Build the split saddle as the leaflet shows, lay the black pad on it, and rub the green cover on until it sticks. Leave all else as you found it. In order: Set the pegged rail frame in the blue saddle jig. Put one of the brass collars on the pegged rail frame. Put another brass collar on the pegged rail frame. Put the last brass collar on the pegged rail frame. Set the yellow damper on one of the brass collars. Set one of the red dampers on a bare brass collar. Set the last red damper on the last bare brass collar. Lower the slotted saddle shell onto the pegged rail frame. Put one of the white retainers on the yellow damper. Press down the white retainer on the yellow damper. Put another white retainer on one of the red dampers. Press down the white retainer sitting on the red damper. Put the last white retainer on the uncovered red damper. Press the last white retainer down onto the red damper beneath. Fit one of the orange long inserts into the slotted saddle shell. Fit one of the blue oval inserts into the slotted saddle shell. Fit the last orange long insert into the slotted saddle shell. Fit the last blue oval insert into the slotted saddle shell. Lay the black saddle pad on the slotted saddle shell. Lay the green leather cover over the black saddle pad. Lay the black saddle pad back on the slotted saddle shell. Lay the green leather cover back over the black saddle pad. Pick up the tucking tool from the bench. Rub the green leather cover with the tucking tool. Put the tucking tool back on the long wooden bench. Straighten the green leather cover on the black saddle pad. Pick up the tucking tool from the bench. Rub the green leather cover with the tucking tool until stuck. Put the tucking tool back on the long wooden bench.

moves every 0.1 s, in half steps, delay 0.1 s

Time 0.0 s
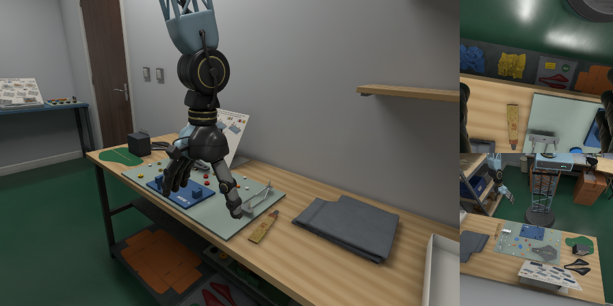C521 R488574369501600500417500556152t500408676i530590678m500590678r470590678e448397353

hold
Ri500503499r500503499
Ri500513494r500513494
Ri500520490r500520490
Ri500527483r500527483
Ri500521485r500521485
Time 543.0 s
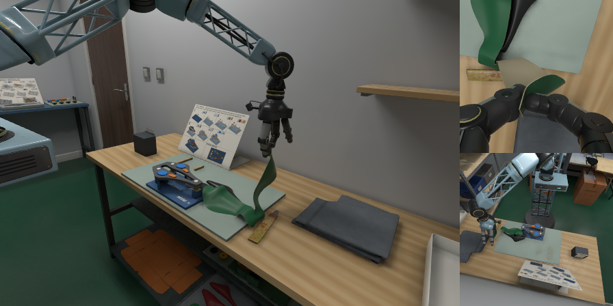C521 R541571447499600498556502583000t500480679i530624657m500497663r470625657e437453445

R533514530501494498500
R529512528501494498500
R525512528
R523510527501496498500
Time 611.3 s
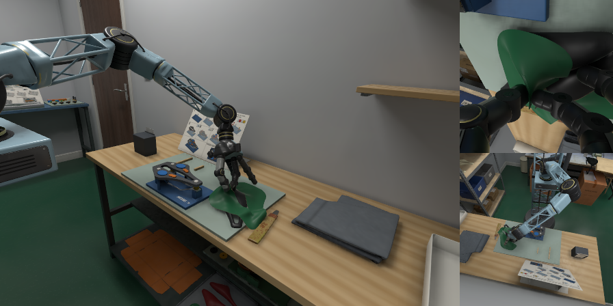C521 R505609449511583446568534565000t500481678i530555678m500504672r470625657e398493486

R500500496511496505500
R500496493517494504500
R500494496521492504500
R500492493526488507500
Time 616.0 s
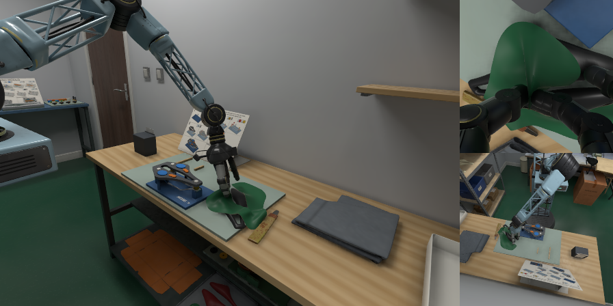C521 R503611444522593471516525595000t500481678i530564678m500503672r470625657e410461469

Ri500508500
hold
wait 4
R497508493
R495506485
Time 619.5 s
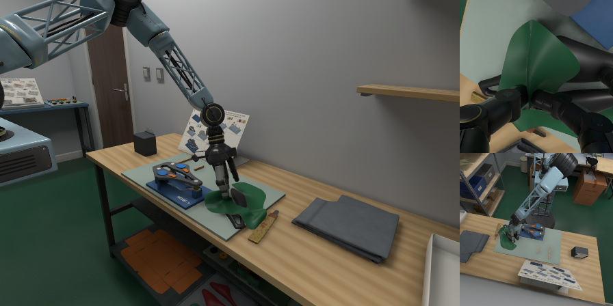C521 R502610440521594472515525596000t500481678i530580679m500503672r470625657e412457466

R501492503506496509500
R501484506510494511500
R501478506515492514500
R502478508518490516500
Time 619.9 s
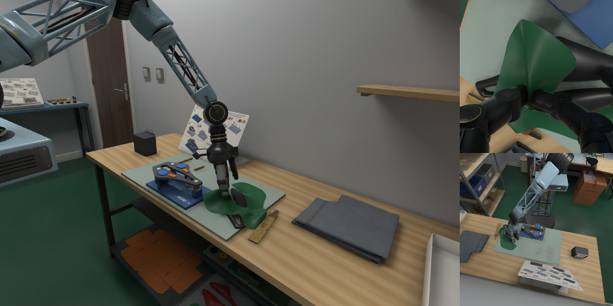C521 R502608440516596479510520597000t500481678i530582679m500503672r470625657e419450457

R503478514520488517500
R503478521520488517500e546468435
R502482527519488515500
R500486531517488511500
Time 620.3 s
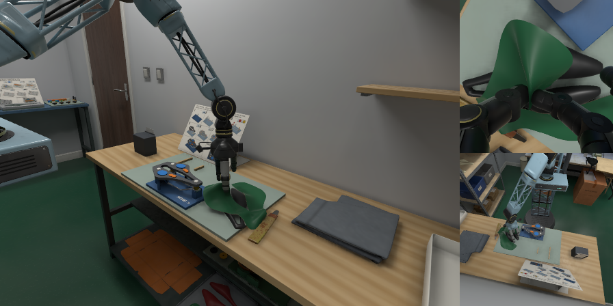C521 R502603444506600493500507600000t500481678i530582679m500503671r470625657e428442443

R500488531514490509500
R497492527512492507500
R498496522511494505500
R500496514508496503500
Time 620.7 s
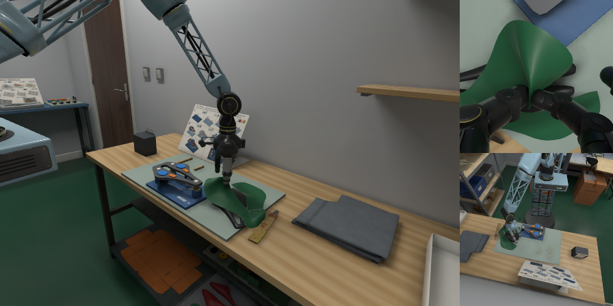C521 R501601451500600502493498600000t500481678i530582679m500503671r470625657e432440437

hold
R498498503
hold
R500500500
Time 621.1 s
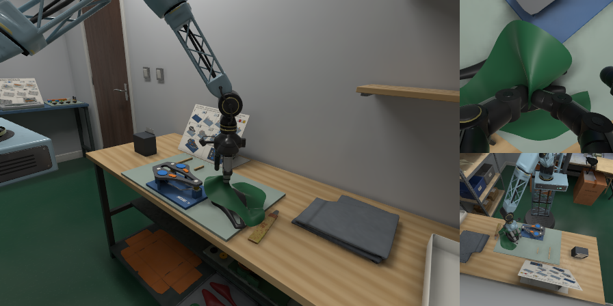C521 R501601452499600504492496600000t500481678i530582679m500503671r470625657e432440436

Ri500505499
Ri500515495
Ri500516493
Ri500516493
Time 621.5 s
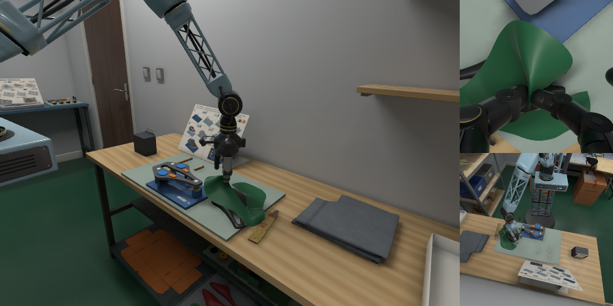C521 R501601452499600504492496600000t500481678i530594675m500503671r470625657e432440436

Ri500516492
Ri500513493
Ri500511494
Ri500508495
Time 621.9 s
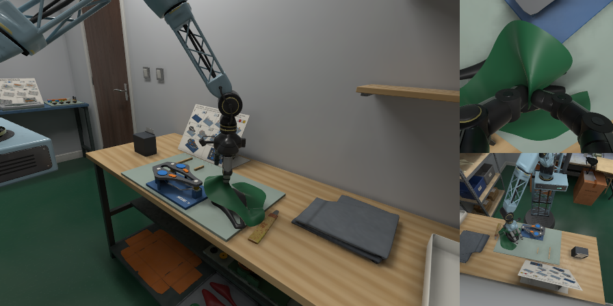C521 R501601452499600504492496600000t500481678i530611666m500503671r470625657e432440436

Ri500507496
Ri500506496
Ri500505496
Ri500505496
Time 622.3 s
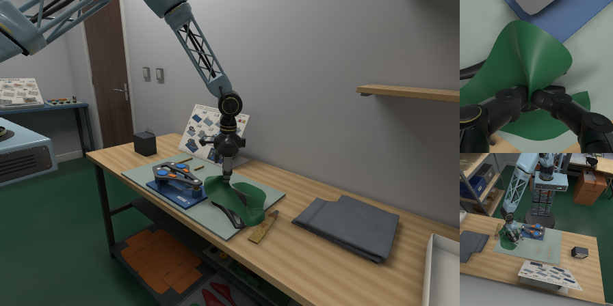C521 R502601452499600504492496600000t500481678i530619661m500503671r470625657e432440436

hold
R500502500500498500500
R501506503500494500500i500502499
R498510506500492500500
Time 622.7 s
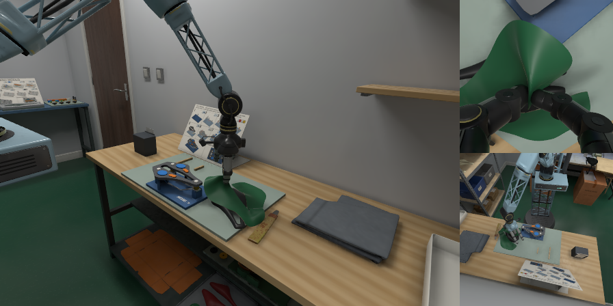C521 R502601452499600504490496599000t500481678i530624658m500503671r470625657e433440436

R499514509500488500500
R497516512500484500500
R498520515500482500500
R495520518500478500500i500501499m500488493
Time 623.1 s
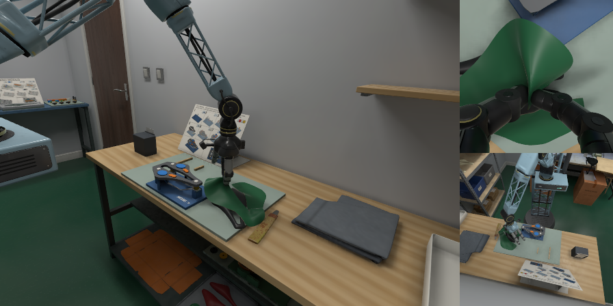C521 R501605455499600504479496598000t500481678i530624658m500503671r470625657e435443437

R493518522500476500500
R491516525501474498500
R492516523501476498500i500502498
R492514521500478500500
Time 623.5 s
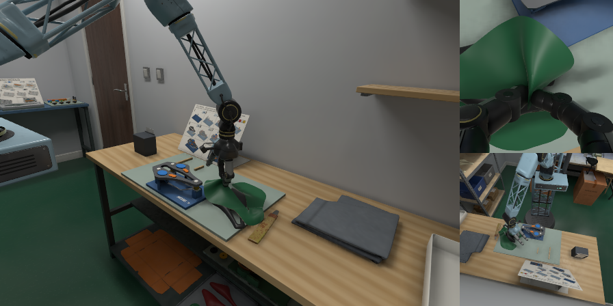C521 R500609460499600504461496592000t500481678i530624658m500503671r470625657e436445438

R494510517502482501500
R496508514502484501500
R496506510500488500500
R497504508500492500500
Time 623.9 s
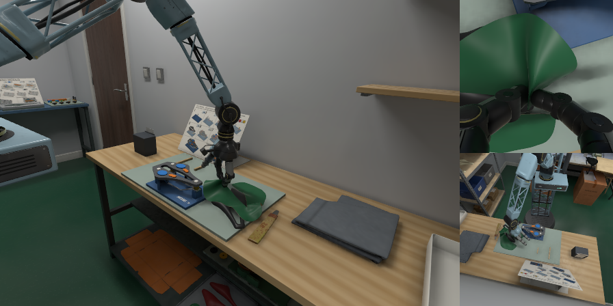C521 R499611463498600504450496587000t500481678i530624658m500503671r470625657e438447438

hold
R500500500
hold
hold
hold
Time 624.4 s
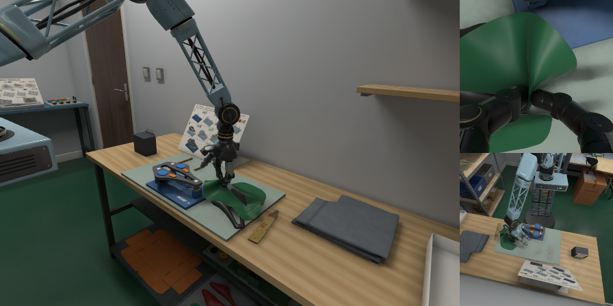C521 R498611464497600504449495586000t500481678i530624658m500503671r470625657e438447438

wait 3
R501506503500494500500e498506506
R500510504500488500500
R501508503m500488493
hold
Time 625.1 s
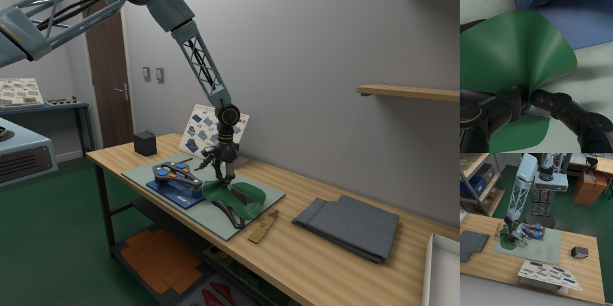C521 R498612464497600504444495583000t500481678i530624658m500503671r470625657e438448439

hold
hold
Rt500492498m500511505
Rm500514505
hold
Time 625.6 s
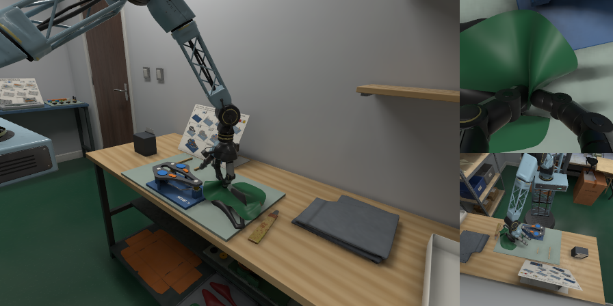C521 R499612464497600504444495583004t500479677i530624658m500506673r470625657e438448439

Rm500512503
Rm500512502
Rm500512502
Rm500512501
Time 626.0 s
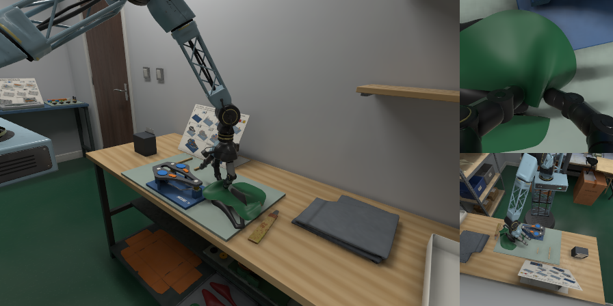C521 R499612464497600504445495583026t500473676i530624658m500523677r470625657e438448439

Rm500512501
Rm500511500
Rm500511500
hold
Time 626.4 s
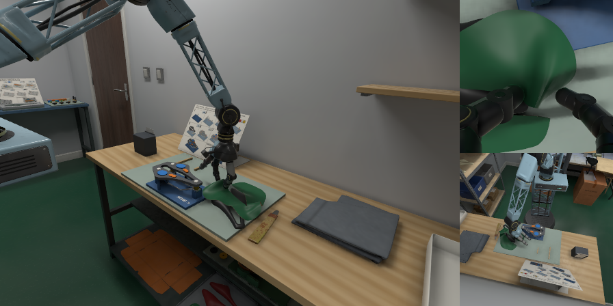C521 R499612464497600504445495583040t500473676i530624658m500537678r470625657e438448439

hold
R500492500500498500500
R499484502
R502476501
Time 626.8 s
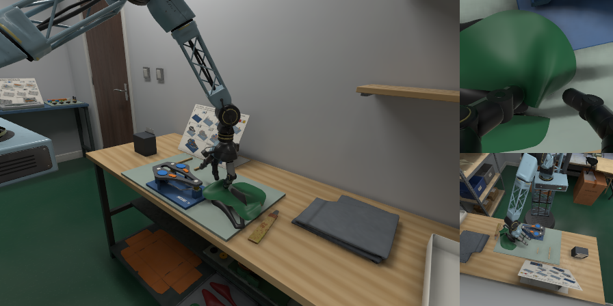C521 R499611464497600504444495583046t500473676i530624658m500542678r470625657e438447438

R504470500
R507460497500504500500
R510454492500508500500
R517456485500510500500
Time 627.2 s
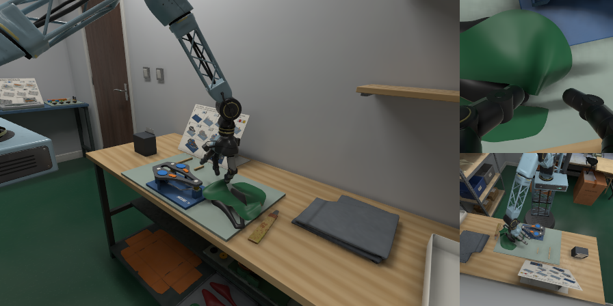C521 R499604464497600504445495584046t500473676i530624658m500542678r470625657e435442436

R522462481498512499500
R522474476497512501500
R521482475498512499500
R518488478498512499500e496498502
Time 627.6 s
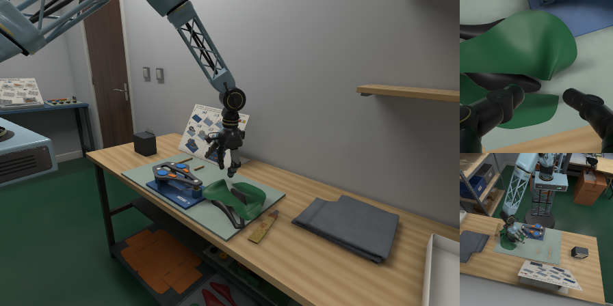C521 R504597459498600503453496588046t500473676i530624658m500542678r470625657e434439434

R513492482498510499500
R508498491
R502500497
hold
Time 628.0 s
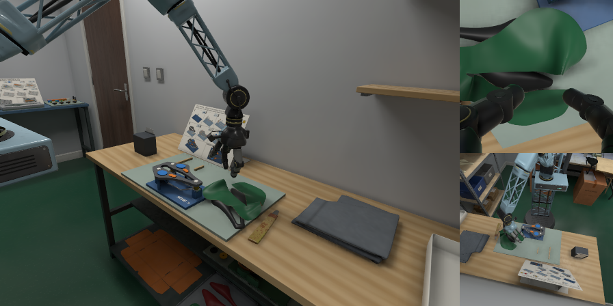C521 R507596456499600503458497591046t500473676i530624658m500542678r470625657e434439434

hold
hold
hold
R509498489500504500500
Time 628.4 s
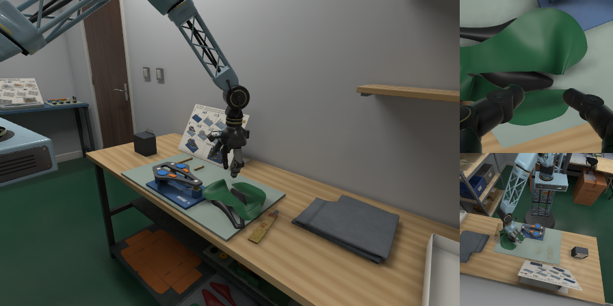C521 R506596456499600503458497591046t500473676i530624658m500542678r470625657e433439434

R521498478500508500500
R530498467498512499500
R535498460497514501500
R539500454497518501500
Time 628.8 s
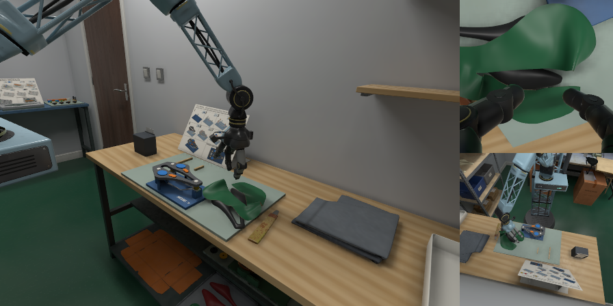C521 R511595451499600502464498593046t500473676i530624658m500542678r470625657e436440432

R544502445498520499500
R543508440498522499500e524516489
R539512442498522499500
R532514449498522499500
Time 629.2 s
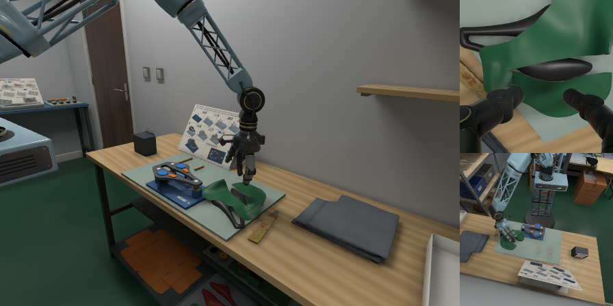C521 R520596439499600500479499598046t500473676i530624658m500542678r470625657e442444430

R527514453498518499500
R519512462498514499500
R513508475498510499500
R507504488498506499500
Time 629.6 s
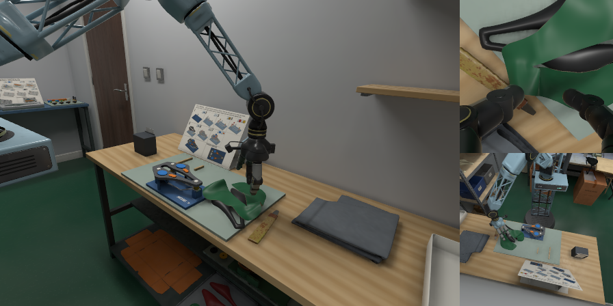C521 R525599430500600500491500600046t500473676i530624658m500542678r470625657e445447428

hold
R500500500
hold
hold
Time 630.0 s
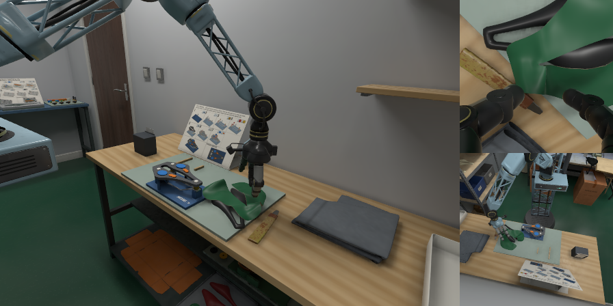C521 R526599429500600499493501600046t500473676i530624658m500542678r470625657e446447428

R502500497504496500500
R504500493509490501500
R505500492511486502500
R505498492513484501500
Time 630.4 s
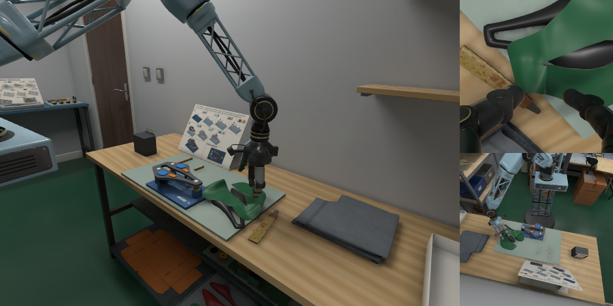C521 R527600428499600504487496599046t500473676i530624658m500542678r470625657e448446422

R505500492517482504500
R509500486518480505500
R511504486522478507500
R511504486523476508500e540512426
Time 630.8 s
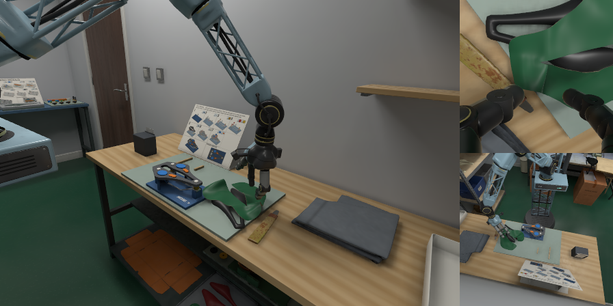C521 R528600426495599516472483595046t500473676i530624658m500542678r470625657e455445409

R509506486522478507500
R508506491517482506500
R505506492515486507500
R507506493515486507500
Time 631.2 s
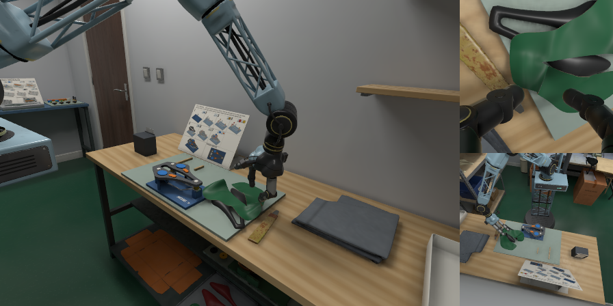C521 R530601424487595527460470587046t500473676i530624658m500542678r470625657e461449397

R505508492515486507500
R507508493515486507500
R504510493515486507500
R507510493514484509500
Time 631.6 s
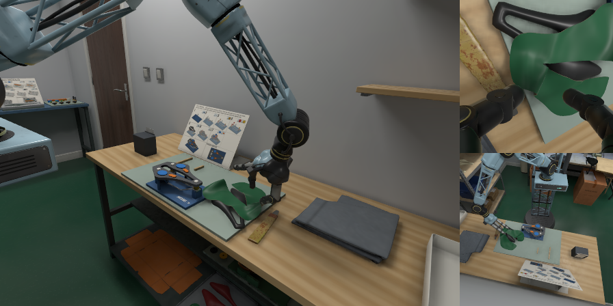C521 R531603422479591535453459578046t500473676i530624658m500542678r470625657e467455390

R506512494512484507500
R506512494512486507500
R503512495511486509500
R506512494511486509500
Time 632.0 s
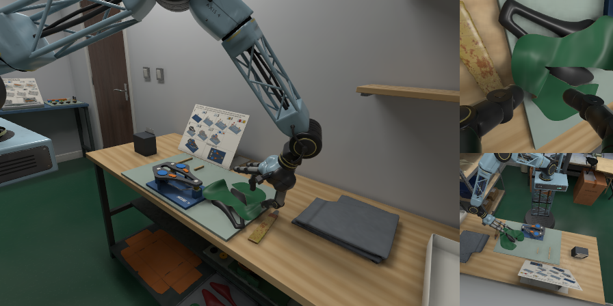C521 R532605421469587539447450569046t500473676i530624658m500542678r470625657e472463384

R504518498511484509500
R501522498512482510500
R500522500512484510500
R496522502509490508500
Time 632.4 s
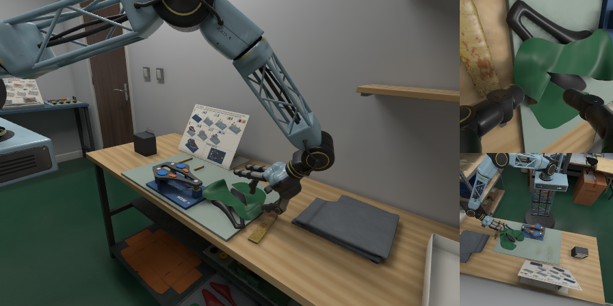C521 R532609421458581542443441557046t500473676i530624658m500542678r470625657e477474381

R491518506507494507500
R490514508506496506500
R495510504
hold
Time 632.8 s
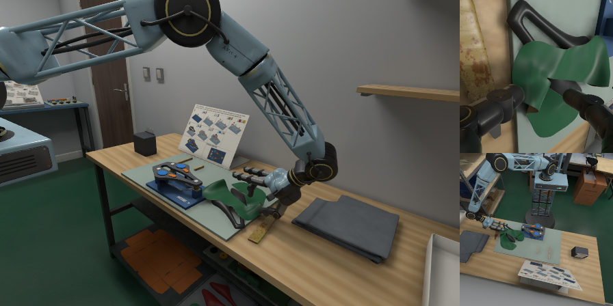C521 R531612422453577543444436553046t500473676i530624658m500542678r470625657e479480380

hold
hold
R509498496
R516496494
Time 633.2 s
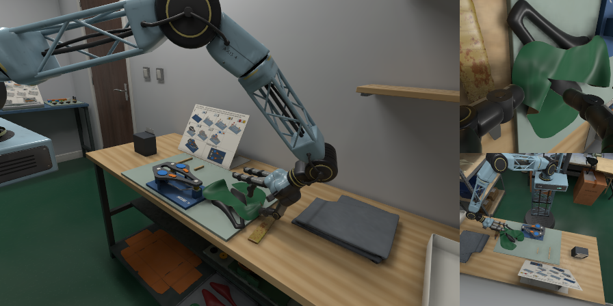C521 R531612422453577543444436553046t500473676i530624658m500542678r470625657e479480380

R520498491e504514505
R519500493
R512498496
hold
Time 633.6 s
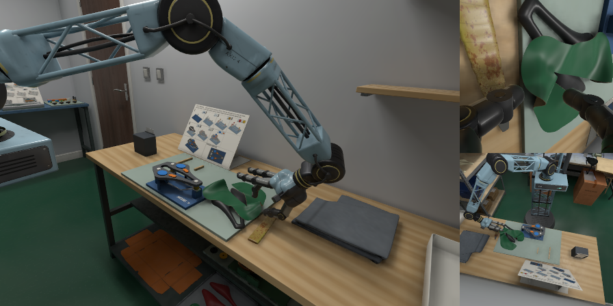C521 R535612420453577543444436553046t500473676i530624658m500542678r470625657e480483380

hold
hold
R504500505500498500500
R507502507
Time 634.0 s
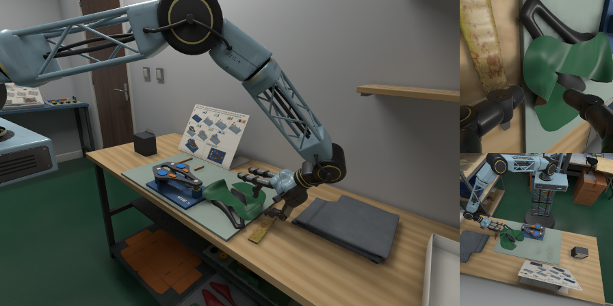C521 R535612420453577543444436553046t500473676i530624658m500542678r470625657e480483380

R508504510500498500500
R508502510500496500500
R509500513500496500500
R508502517500496500500
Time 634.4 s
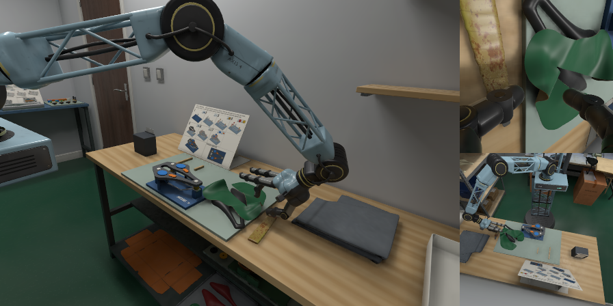C521 R537612422452577542442436551046t500473676i530624658m500542678r470625657e481486382

R500504522500494500500
R492506523500494500500
R484504521500496500500
R479502515500496500500
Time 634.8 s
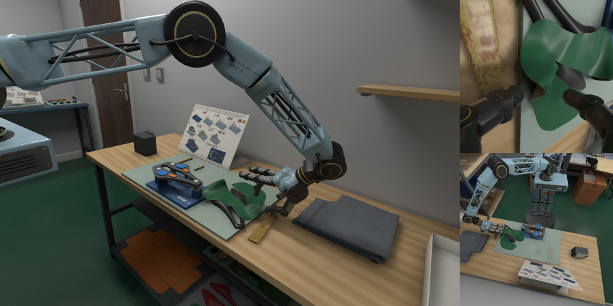C521 R536613427450577540441436549046t500473676i530624658m500542678r470625657e481488385

R475500506
R476500501500500500500
R482496495
R485494493
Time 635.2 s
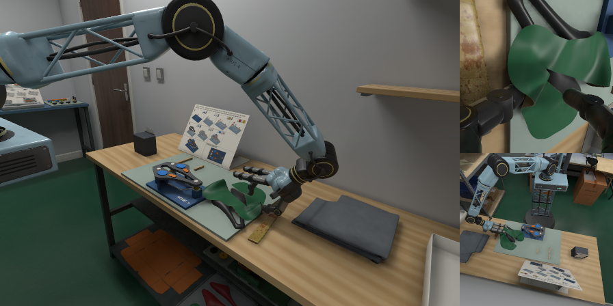C521 R531613428450577540440436549046t500473676i530624658m500542678r470625657e480484385

R488496493
R493496493
R494496494
R496496495
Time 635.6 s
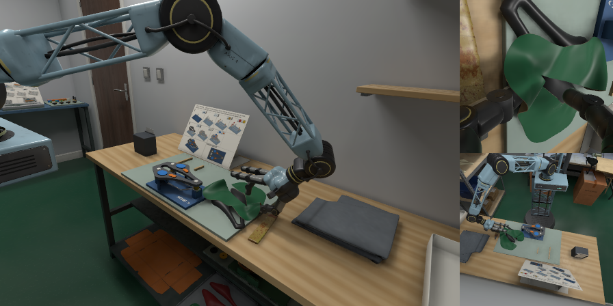C521 R529613426450577540440436549046t500473676i530624658m500542678r470625657e479482384

hold
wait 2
Rt500508500m500491501
Rm500493503
Rm500493502
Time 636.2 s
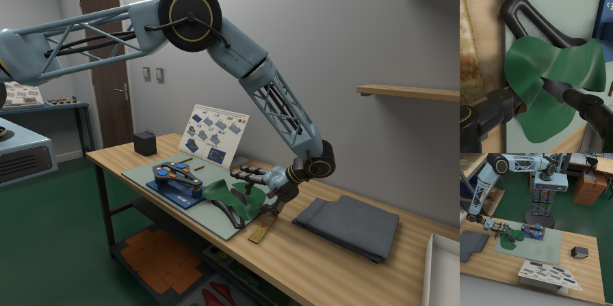C521 R529612426450577540440436549039t500476676i530624658m500539679r470625657e479481384

Rm500492501
Rm500490500
Rm500490500
Rm500489499
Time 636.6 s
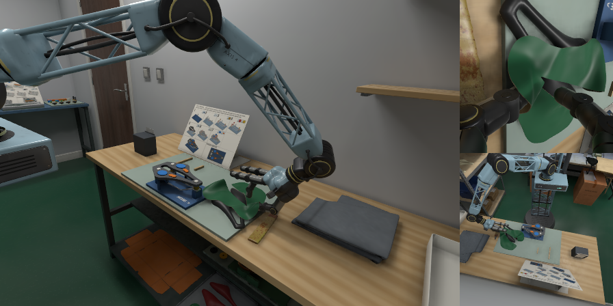C521 R529612426450577540440436549024t500481676i530624658m500529680r470625657e479481384

Rm500489499
Rm500489498
Rm500490498
hold
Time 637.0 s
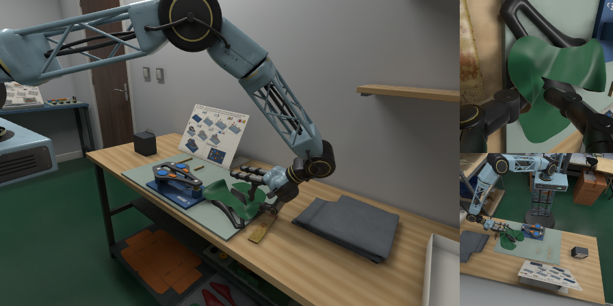C521 R529612426450577540440436549011t500481676i530624658m500516679r470625657e479481384

hold
Rt500506500m500487494
Rm500486493
Rm500488494
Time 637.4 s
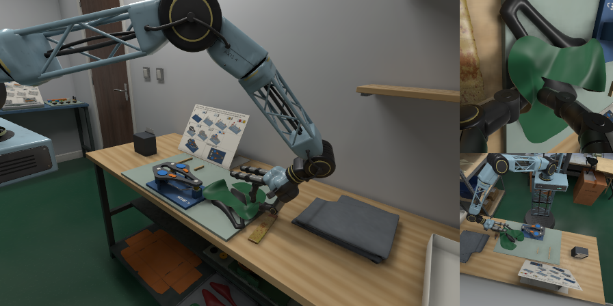C521 R529612426450577540440436549000t500483676i530624658m500506676r470625657e479481384

Rm500490494
hold
Rm500490494
Rm500490494
hold
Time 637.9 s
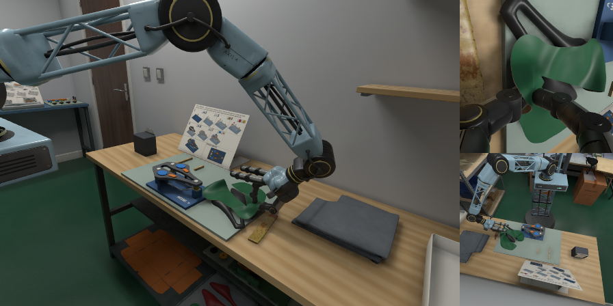C521 R529612426450577540440436549000t500483677i530624658m500504674r470625657e479481384

Rm500490494
Rm500490494
hold
R500500500m500490494
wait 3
Rm500490494
hold
R500496500
R499494497
R499490494
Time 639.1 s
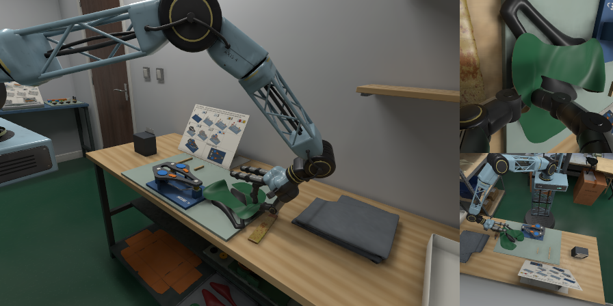C521 R529612426450577540440436549000t500482677i530624658m500503673r470625657e479481384

R499488494
R499484494
R495482492
R495480490
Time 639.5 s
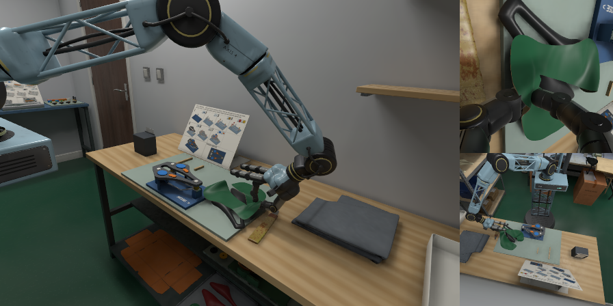C521 R529609425450577540440436549000t500482678i530624658m500503673r470625657e478478383

R495476485500502500500
R493478481
R491482477500502500500
R492486479500502500500e493480493
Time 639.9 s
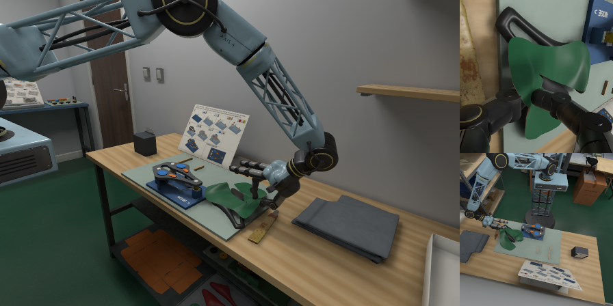C521 R528605421451577540441436549000t500482678i530624658m500503673r470625657e477473380

R492490479500502500500e494484494
R493494481500502500500
R495496482
R494498484
